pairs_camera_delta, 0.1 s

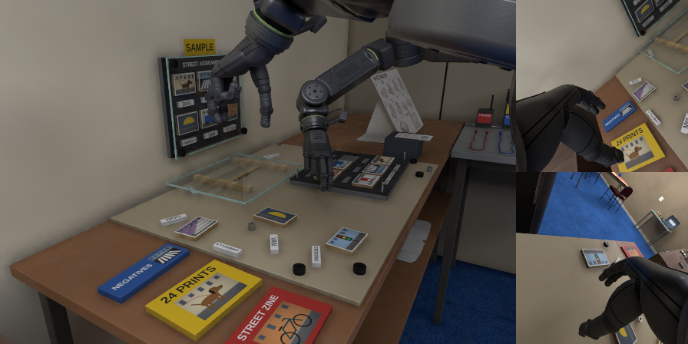R 150 20 871, 3 95 33, 3 32 -95, 65, tips 13 0 105, 20 78 105, 5 78 105, -8 34 56, -18 33 50. L -23 -80 557, 3 95 32, 87 13 -47, 63, tips 12 -2 105, 20 -77 106, 5 -77 105, -8 -34 55, -18 -33 50. Base. Camera 394, -2 -95 -32

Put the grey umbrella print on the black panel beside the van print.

R: position x=-62 y=+17 z=-14 rotation rx=+0.5 ry=+19.5 rz=+7.1 grip=+1 thumb thumb_x=+0 thumb_y=+1 thumb_z=+0 index index_x=+0 index_y=+1 index_z=+0 middle middle_x=+0 middle_y=+1 middle_z=+0 ring ring_x=+0 ring_y=+0 ring_z=-1 little little_x=+0 little_y=+0 little_z=+0 | L: position x=+0 y=+0 z=+0 grip=-1 thumb thumb_x=+0 thumb_y=+0 thumb_z=+0 index index_x=+0 index_y=-1 index_z=+0 middle middle_x=+0 middle_y=+0 middle_z=+0 ring ring_x=+0 ring_y=+0 ring_z=+0 little little_x=+0 little_y=+0 little_z=-1 | base forward=+0 left=+0 turn_left=+0.0
